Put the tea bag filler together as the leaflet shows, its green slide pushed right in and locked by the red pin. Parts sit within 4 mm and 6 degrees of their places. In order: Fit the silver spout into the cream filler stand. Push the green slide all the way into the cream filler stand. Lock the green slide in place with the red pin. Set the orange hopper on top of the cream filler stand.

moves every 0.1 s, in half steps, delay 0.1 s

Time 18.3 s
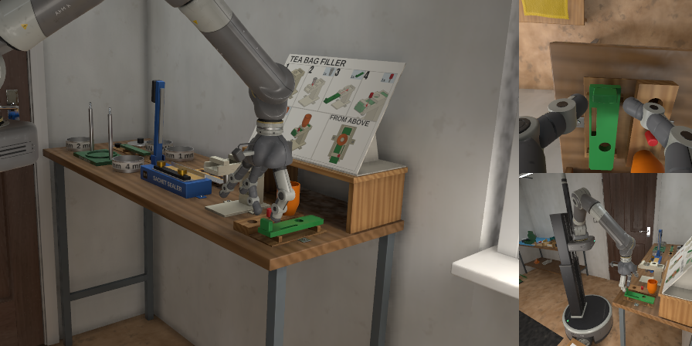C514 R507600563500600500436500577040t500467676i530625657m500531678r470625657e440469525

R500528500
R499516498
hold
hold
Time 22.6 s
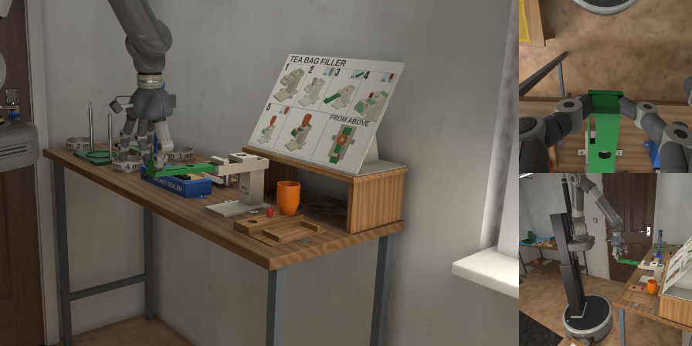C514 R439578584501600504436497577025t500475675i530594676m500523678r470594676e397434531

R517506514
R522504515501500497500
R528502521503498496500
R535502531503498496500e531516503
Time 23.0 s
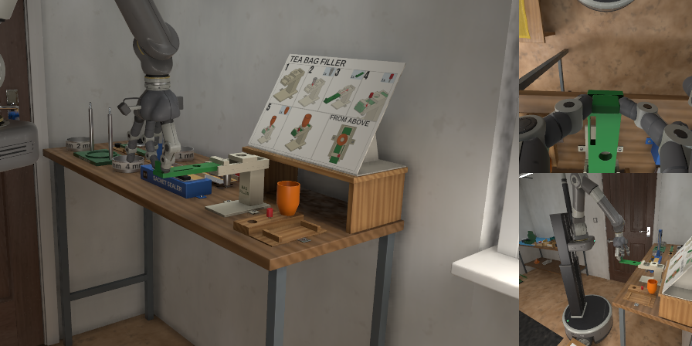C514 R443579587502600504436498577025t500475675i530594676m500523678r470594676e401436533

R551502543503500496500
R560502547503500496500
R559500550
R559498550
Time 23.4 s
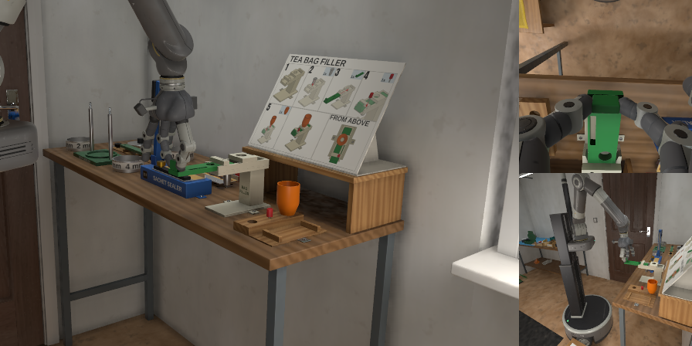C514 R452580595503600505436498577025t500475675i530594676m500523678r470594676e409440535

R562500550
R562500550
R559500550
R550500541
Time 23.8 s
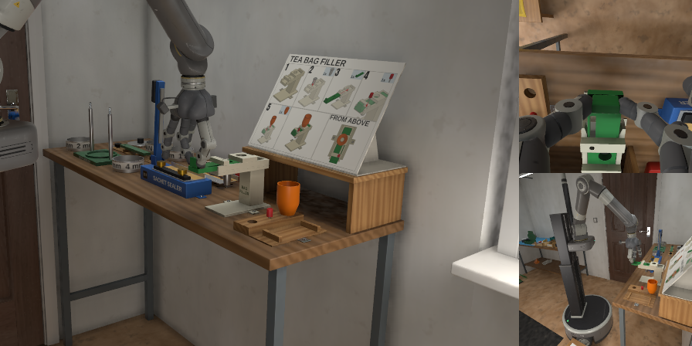C514 R464580604503600505436498577025t500475675i530594676m500523678r470594676e417446539

R539500533
R531500527
R523500521
R517500514
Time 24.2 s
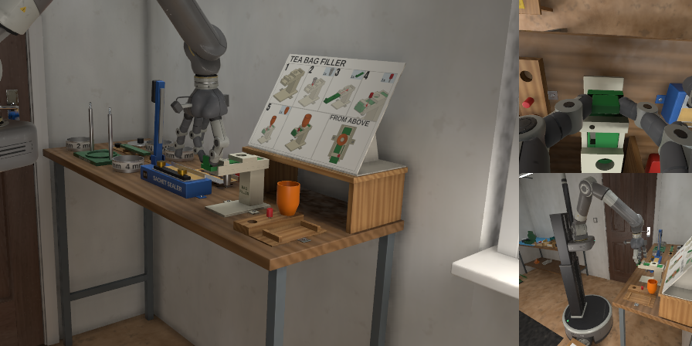C514 R470579610503600505436498577025t500475675i530594676m500523678r470594676e422450543

hold
hold
R506500506t500514495m500477491
R501500502t500499500m500499500
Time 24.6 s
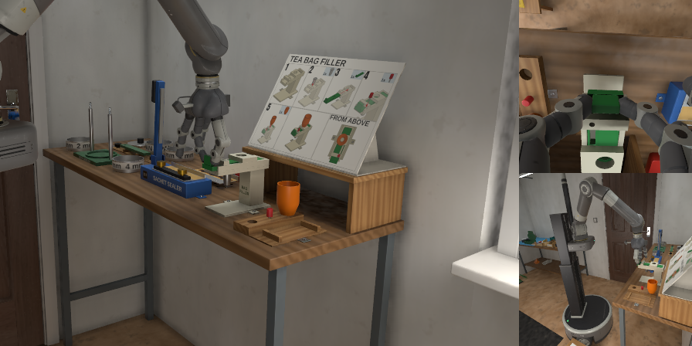C514 R470579610503600505436498577025t500475675i530594676m500523678r470594676e422451543

Rt500498500m500501500
R501502502500500500500t500498500m500502500
Rt500497500m500503500
R500500500
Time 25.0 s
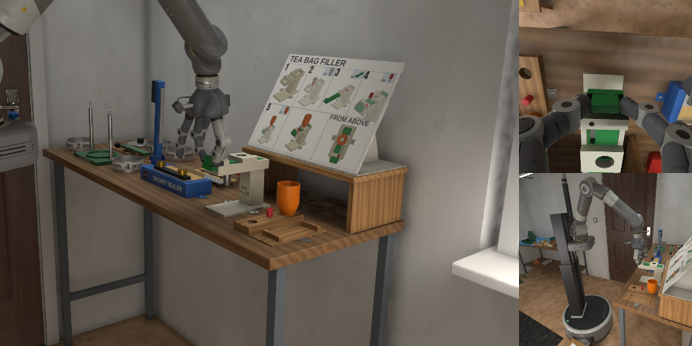C514 R471580610504600506436498577030t500472675i530594676m500526678r470594676e422450543

hold
Ri500506497m500502500r500506497
R500496500i500516491r500516491
R500480500t500499500i500517491r500517491
R502462499i500516490r500516490
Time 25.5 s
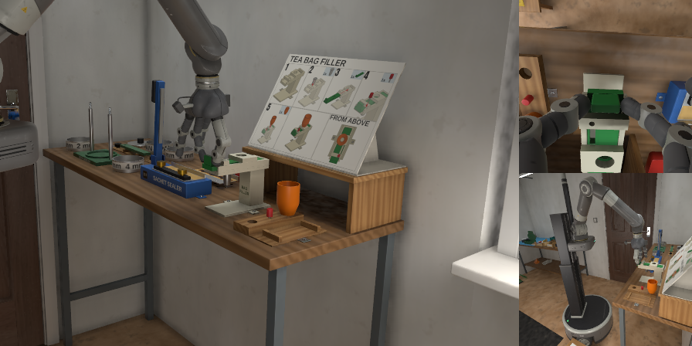C514 R471579610504600506436498577035t500470675i530600674m500528678r470600674e422450543

R518450490i500514491r500514491
R539450479501500502500i500512491r500512491
R565474464501500506500i500509493r500509493
R584506454499500507500t500499501i500504496r500504496
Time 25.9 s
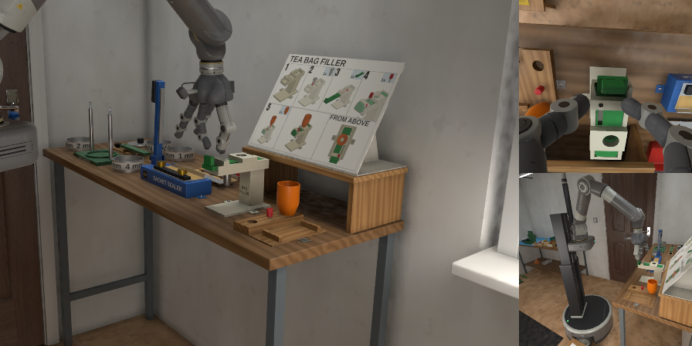C514 R475569608504600506436498576036t500470675i530620661m500529678r470620661e419448540

R594524451499500507500i500505496r500505496
R592526452501500506500
R589524451500500504500
R587528450500500504500i500501499r500501499e552558483
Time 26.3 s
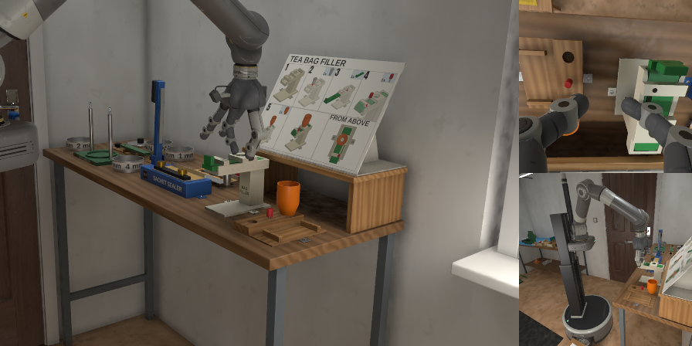C514 R494572598498600507436494576037t500468676i530624658m500529678r470624658e430457536

R574544460500500504500e550562486
R560560467
R537570480
R517574493
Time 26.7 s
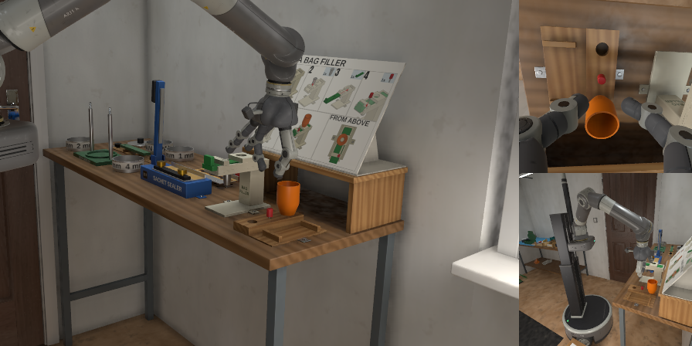C514 R511582588494600507436491576037t500468676i530625657m500529678r470625657e441471533

R501572502
R491562509
R485544518
R482526521
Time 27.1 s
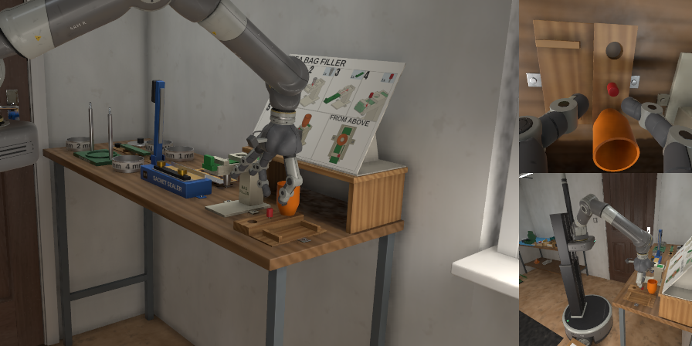C514 R512598588494600506436491576037t500468676i530625657m500529678r470625657e446479535

R487512514500500500500
hold
hold
hold
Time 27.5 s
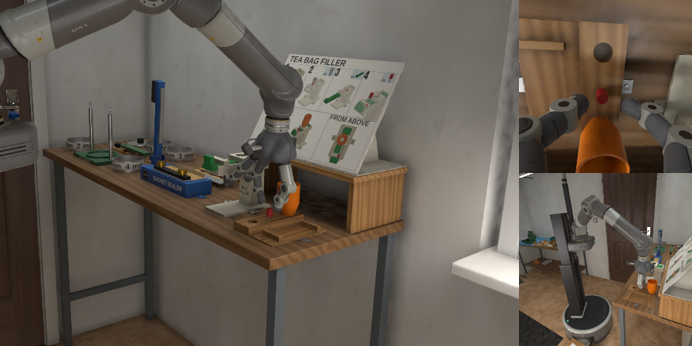C514 R510601591494600506436491576037t500468676i530625657m500529678r470625657e446480537

hold
R500512500
R502524499
R502526499
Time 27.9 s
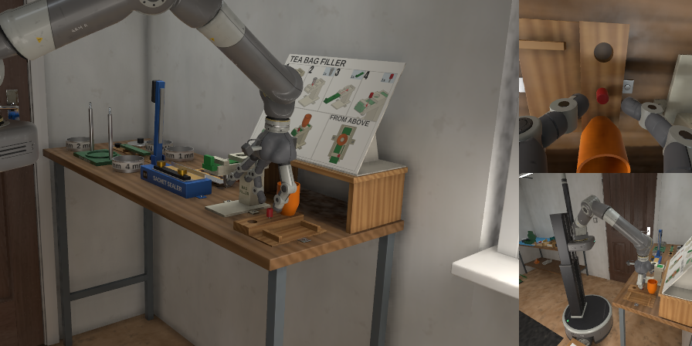C514 R510602591494600507436491576037t500468676i530625657m500529678r470625657e447481537

R503522501
R500512500
hold
hold
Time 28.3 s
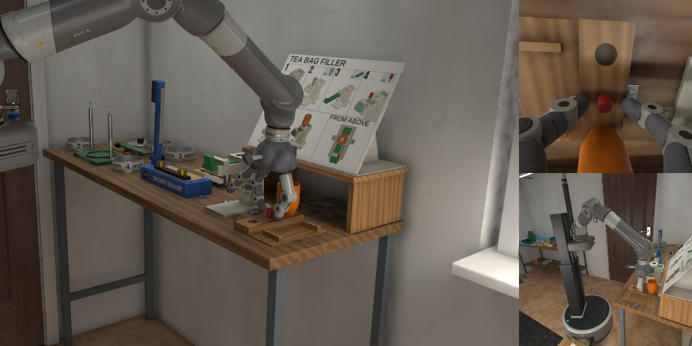C514 R510607591494600506436491576037t500468676i530625657m500529678r470625657e448484537

Rt500505500m500496500
Rt500506500m500495500
Rm500495500
Rt500506500m500495500
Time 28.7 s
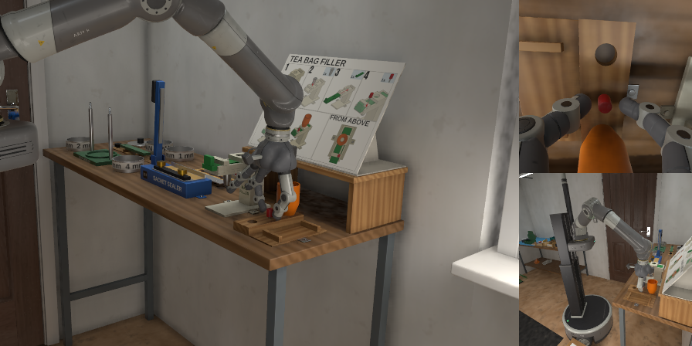C514 R510607591494600507436491576030t500472676i530625657m500525678r470625657e448484537

Rt500506500m500495500
Rt500506500m500495500
Rt500506500m500495500
Rt500506500m500495500
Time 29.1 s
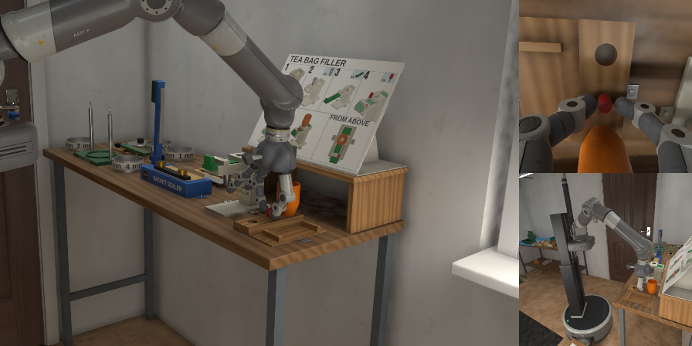C514 R510607591494600507436491576018t500478676i530625657m500520678r470625657e448483537

Rt500506500m500495500
Rt500501499m500499499
Rt500505497i500497502m500491496r500497502
Rt500510495i500493506m500482492r500493506
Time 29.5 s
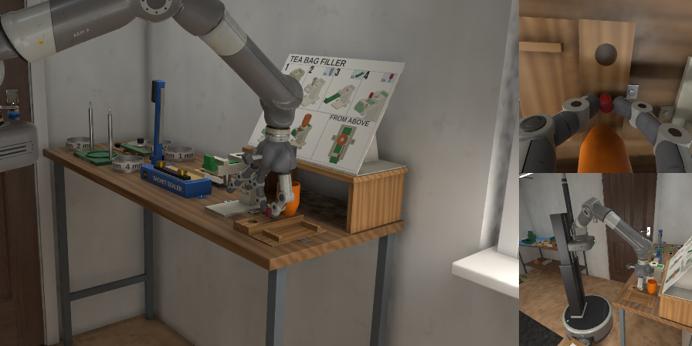C514 R510607591494600507436491576013t500482676i530625657m500518678r470625657e448483537

R500498500t500514494i500493506m500478490r500493506
R500484500i500492506m500479491r500492506
R500468500i500492506r500492506
R500454500i500492506r500492506
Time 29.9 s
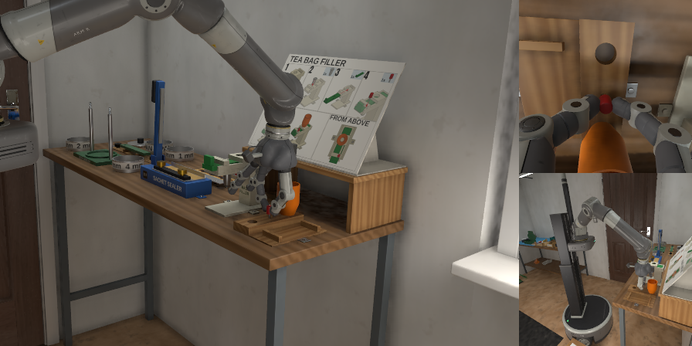C514 R510604591494600507436491576010t500483675i530616664m500516677r470616664e448483537

R503448496i500492505r500492505
R511444487i500492505r500492505
R520440478i500492505r500492505
R508426486i500492505r500492505
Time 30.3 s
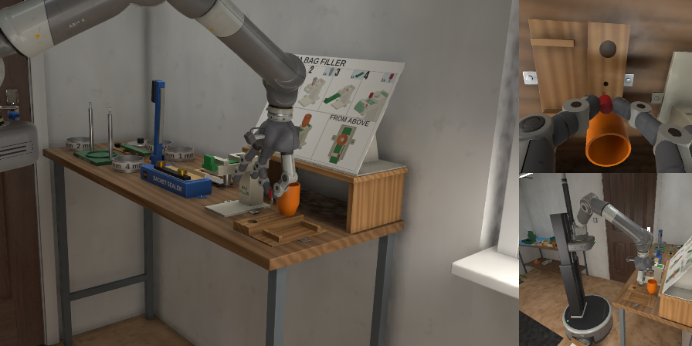C514 R512593589495600506436492576010t500483675i530606670m500516677r470606670e445477536

R489414506i500492504r500492504e476458490
R464420526
R446436539
R434452550i500497501r500497501
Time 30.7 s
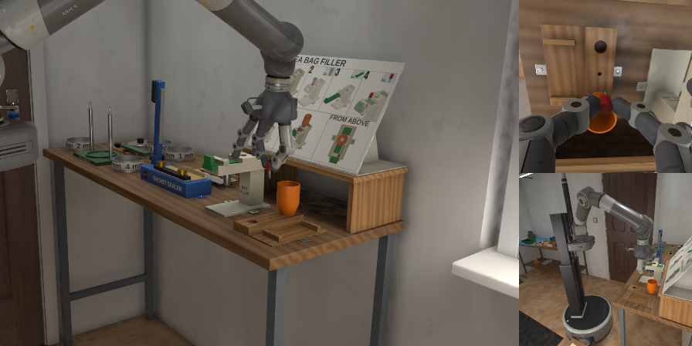C514 R508576591495600507436491576010t500483675i530598675m500516677r470598675e439468534

R427464554
R423476556
R423482556
R429488553
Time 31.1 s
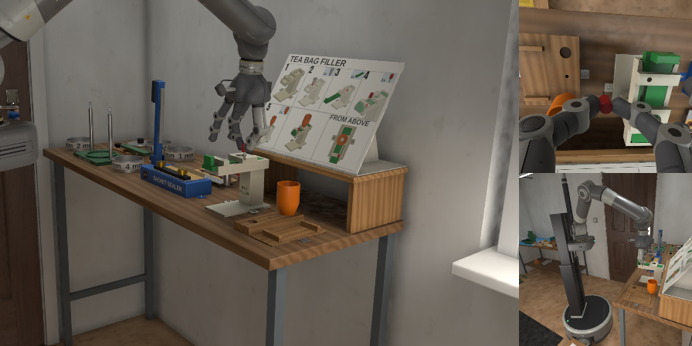C514 R491568603495600506436492576010t500483675i530595676m500516677r470595676e431458537

R438492545
R457504530
R477514517
R490512508
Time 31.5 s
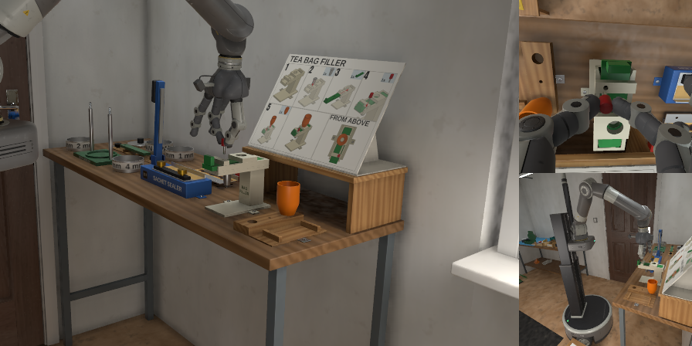C514 R480568612495600506436492576010t500483675i530595676m500516677r470595676e426453541

hold
hold
hold
R502506499
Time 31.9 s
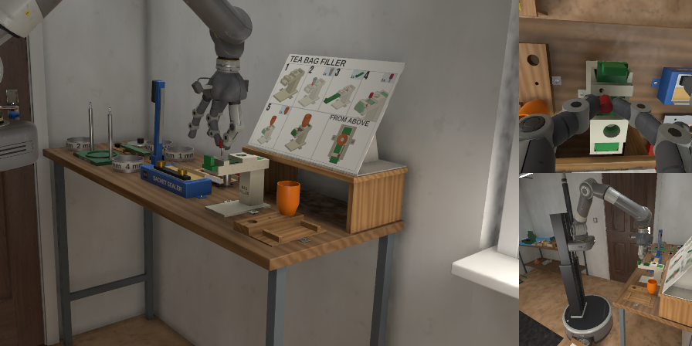C514 R479569612494600506436492576010t500483675i530595676m500516677r470595676e426454542

R501510497503500501500
R501512497
R502510499500500500500
R500512500
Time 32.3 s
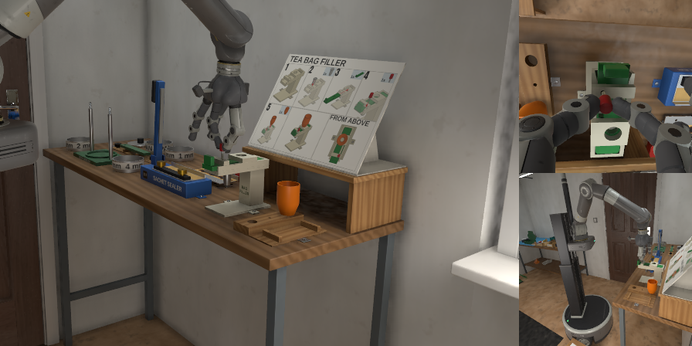C514 R479571612494600507436490576010t500483675i530595676m500516677r470595676e427454541

R498514501
R500518500
R500520500
R500518500
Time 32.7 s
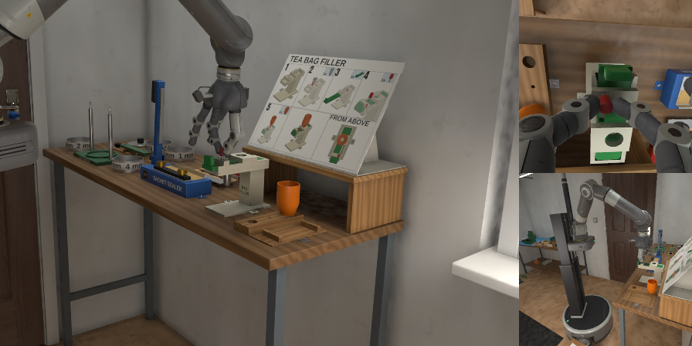C514 R479575612494600507436491576010t500483675i530595676m500516677r470595676e428456542

R500512500
hold
hold
Rm500486495
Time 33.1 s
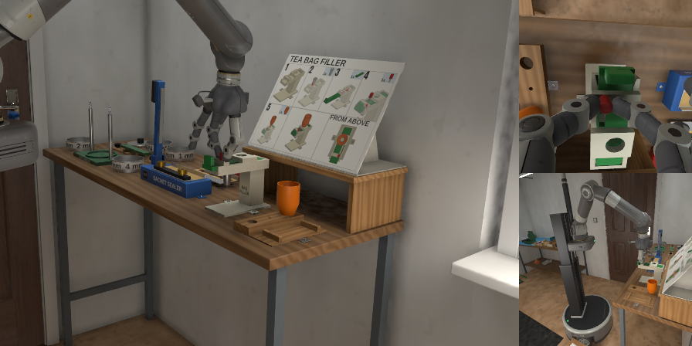C514 R479577612494600507436491576010t500483675i530595676m500516677r470595676e429457543

Rt500501502i500498501m500493499r500498501
Rt500474508i500497501m500517506r500497501
Rt500443506i500496502m500555506r500496502
Rt500435502m500563503
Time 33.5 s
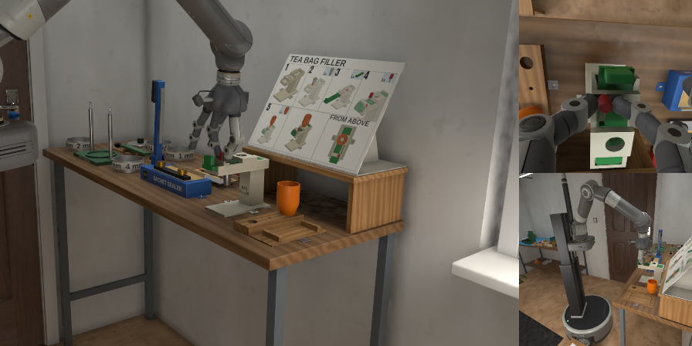C514 R479577612494600507436491576025t500474680i530593677m500522680r470593677e429457543

Rt500447495i500498501m500551500r500498501
Rt500467492m500525496
Rt500485494m500518494
Rt500491496
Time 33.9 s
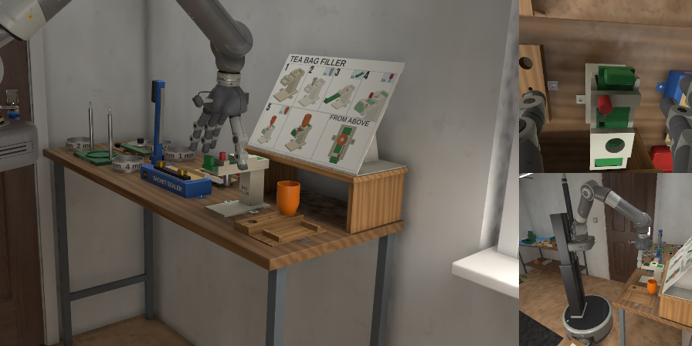C514 R479577612494600507436491576141t500414679i530591678m500579682r470591678e429457543

R500498500t500499497i500495500m500504496r500495500
R500486500t500509498i500487500m500491498r500487500
R504474498t500510499i500488500r500488500
R519468494499500498500t500511500i500489500m500489500r500489500
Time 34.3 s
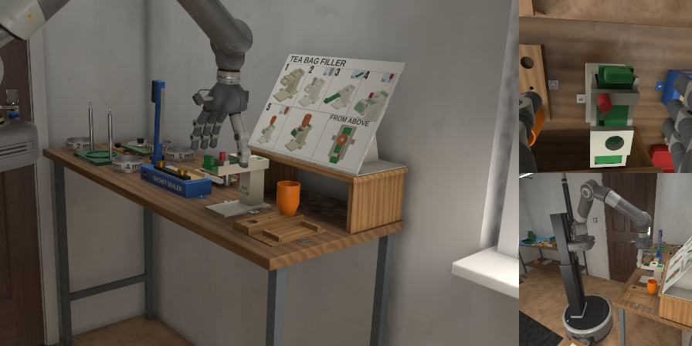C514 R479575612494600507436491576142t500416676i530582678m500581678r470582678e428456542

R540472489t500508500i500489500m500488500r500489500
R560486485497500499500t500507500i500488500m500487500r500488500
R575500479496500497500t500506500i500489500m500488500r500489500e531536503
R581506481495500496500t500506500i500489500m500488500r500489500e534542504
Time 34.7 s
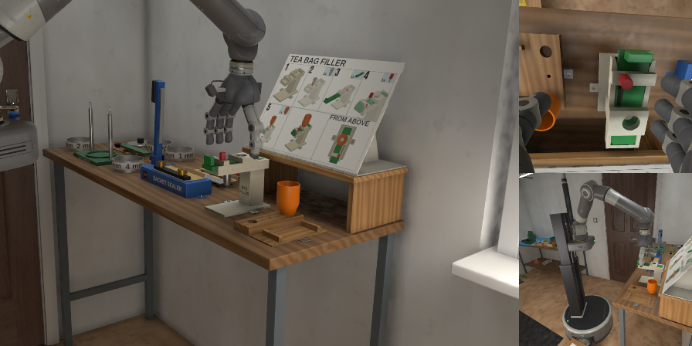C514 R490570609495600506436493576118t500425676i530568678m500567678r470568678e430457542

R580508479495500496500t500507500i500488500m500487500r500488500
R576512481494500494500t500508500i500488500m500488500r500488500
R574518482494500494500t500509499i500488500m500488500r500488500
R570526482495500496500t500510499i500488500m500489500r500488500
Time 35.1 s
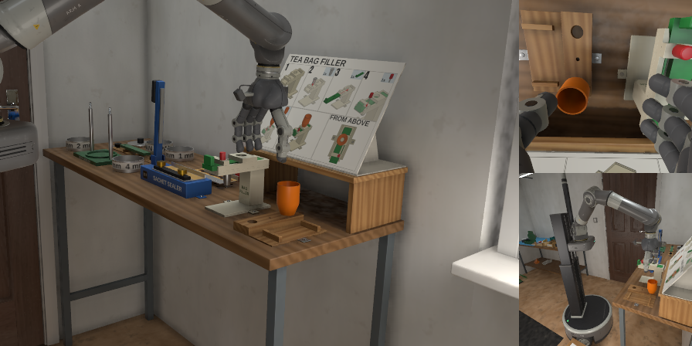C514 R507573605498600502436497577097t500433676i530555678m500553678r470555678e437467544

R564536483t500510500i500490500m500495500r500490500
R550544486498500496500t500511500i500495500m500495500r500495500
R534546491t500511500i500496500r500496500
R516538496t500511500i500498500r500498500
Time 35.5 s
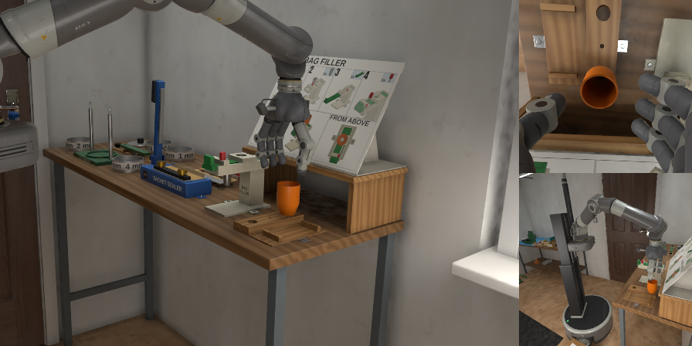C514 R520581601499600500436500577078t500444676i530545678m500545678r470545678e443478547

R506528499t500501500
R500514500t500505500i500496500m500496500r500496500
Rt500505500i500499500m500499500r500499500
Rt500506500i500497500m500498500r500497500
